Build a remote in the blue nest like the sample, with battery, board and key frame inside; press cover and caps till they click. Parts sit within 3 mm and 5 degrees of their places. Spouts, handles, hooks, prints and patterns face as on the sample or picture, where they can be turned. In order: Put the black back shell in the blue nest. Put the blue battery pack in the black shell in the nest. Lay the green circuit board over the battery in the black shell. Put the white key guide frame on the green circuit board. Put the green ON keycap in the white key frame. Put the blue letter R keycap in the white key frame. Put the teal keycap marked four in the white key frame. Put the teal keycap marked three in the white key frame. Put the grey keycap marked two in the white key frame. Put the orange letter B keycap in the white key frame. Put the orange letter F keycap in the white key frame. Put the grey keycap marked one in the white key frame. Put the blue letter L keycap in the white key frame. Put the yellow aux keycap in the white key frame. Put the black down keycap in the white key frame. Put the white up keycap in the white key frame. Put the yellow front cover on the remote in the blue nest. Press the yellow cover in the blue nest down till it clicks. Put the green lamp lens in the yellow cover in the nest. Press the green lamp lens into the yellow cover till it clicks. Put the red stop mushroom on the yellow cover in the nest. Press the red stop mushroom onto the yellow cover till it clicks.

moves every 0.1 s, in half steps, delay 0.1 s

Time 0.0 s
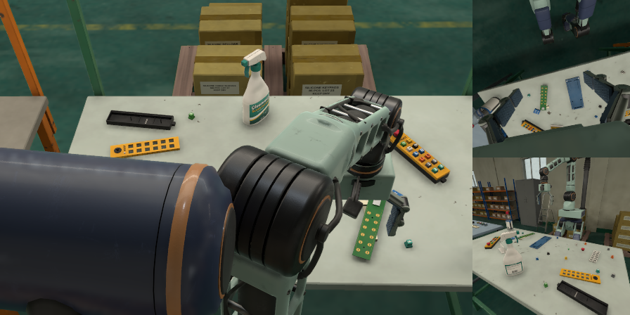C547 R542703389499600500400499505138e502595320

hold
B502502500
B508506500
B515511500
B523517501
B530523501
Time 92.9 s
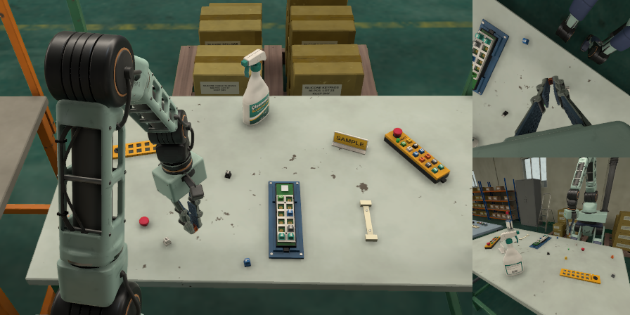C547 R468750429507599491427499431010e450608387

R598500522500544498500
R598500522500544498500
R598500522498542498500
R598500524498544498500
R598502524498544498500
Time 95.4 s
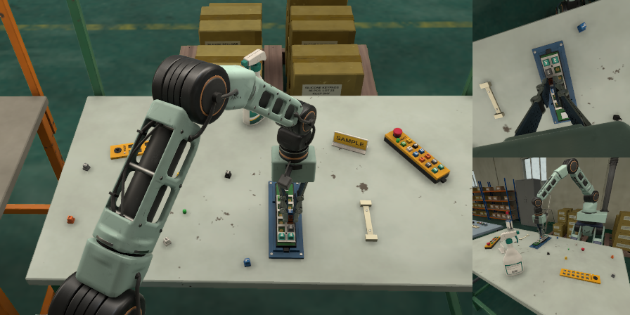C547 R523761442499599485400500504010e477633406

R500508500
R500508500
R500504500500500500505
hold
hold
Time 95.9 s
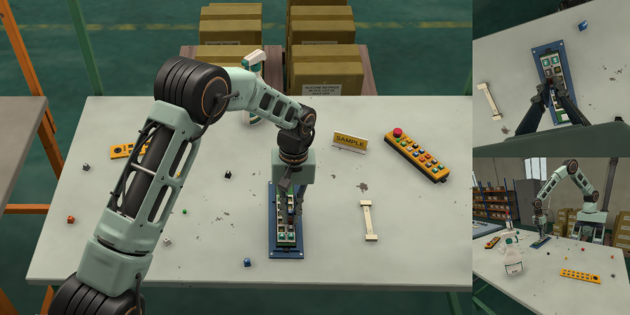C547 R523763442499599485400500504010e478634407

hold
hold
hold
hold
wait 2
R500480500
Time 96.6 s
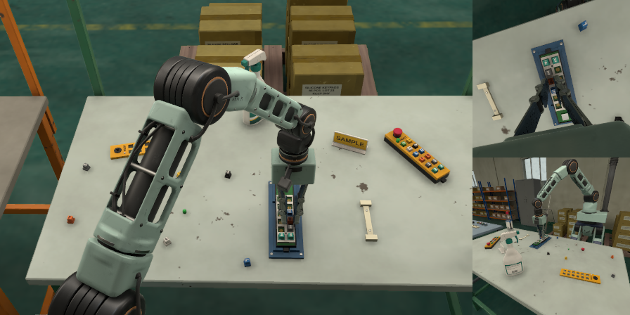C547 R523763442499599485400500504016e478634407

R496460501500500500513
R474450502500496500500e470464486
R446450504500490502500e457458484
R418466506502482502500
R404486504503474504500
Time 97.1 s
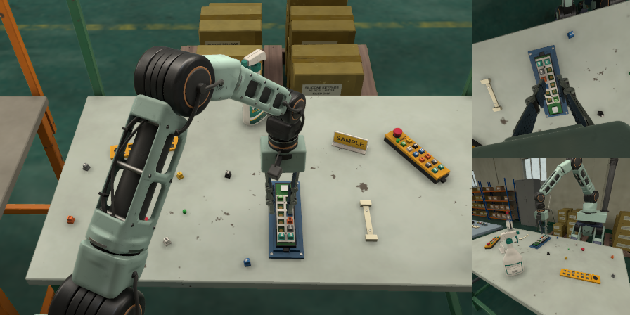C547 R515752443499599486400499499029e472627403

R396496505503468506500
R396500507503466506500
R396500507503466504500
R396500507503466504500
R396500507503466506500
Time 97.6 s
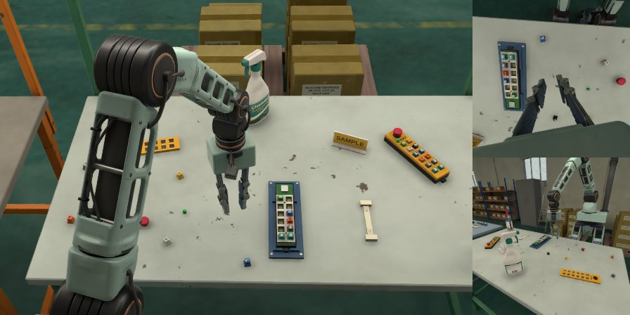C547 R486751444500599489405497469029e460618399

R398500507503468506500
R394500507503466504500
R396500505503466504500
R396500505503466504500
R396500507503466504500
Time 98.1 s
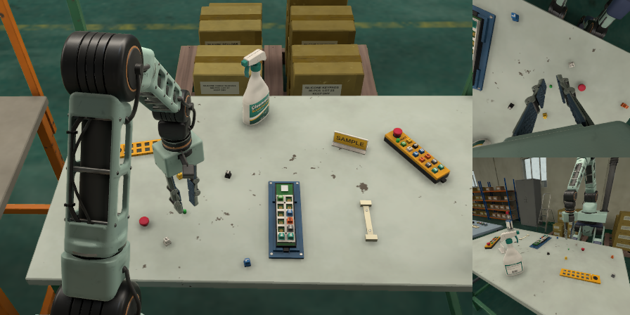C547 R458751446500600491420495440029e450614397

R394500507503466504500
R394500507505466503500
R396500505505466503500
R396500505503466504500
R398500507502468502500
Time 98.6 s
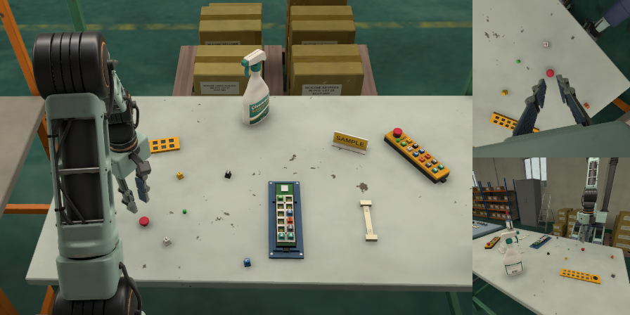C547 R429751448500600495444496417029e439613396

R396500507504466501500
R396500505504466501500
R394500507505466503500
R398506507502468502500
R402514506502470502500
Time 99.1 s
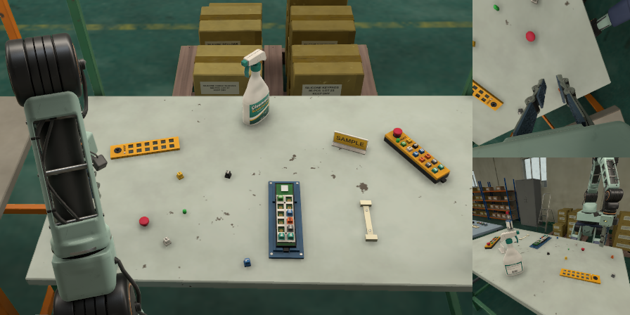C547 R403751450501600498470498405029e428616398

R420532506502478502500
R446548502502486502500
R472550502
R490538501e482520513
R498522502
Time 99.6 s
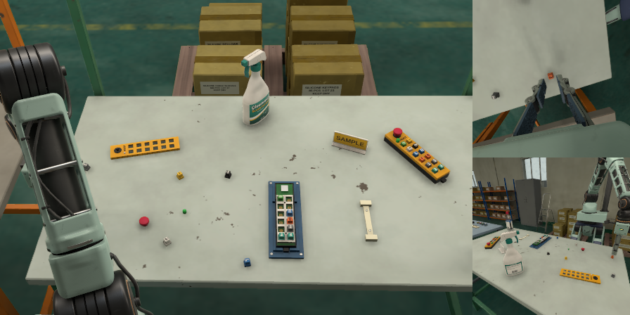C547 R385761450501600499488499401029e418624404

R500510500
hold
hold
R500500500
R500500500500498500500
hold
